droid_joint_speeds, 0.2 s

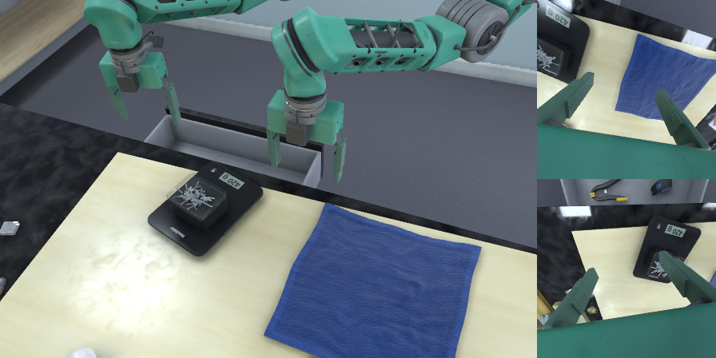R joints 25 -21 83 44 129 136 91, 431 -436 390, 0 0 -100, -23 97 0, 104. L joints -34 17 38 57 121 147 155, 470 -78 401, 0 0 -100, 0 100 0, 104. Torso joints 455. Base. Camera 992 117 993, -59 -31 -74, -39 92 -7

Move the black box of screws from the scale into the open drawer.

[-0.18, 0.05, -0.07, -0.06, 0.10, -0.15, -0.41, 0.00, 0.00, 0.00, 0.00, 0.00, 0.00, 0.00, 0.00, 0.00, 0.000, 0.000, 0.000, 0.00]
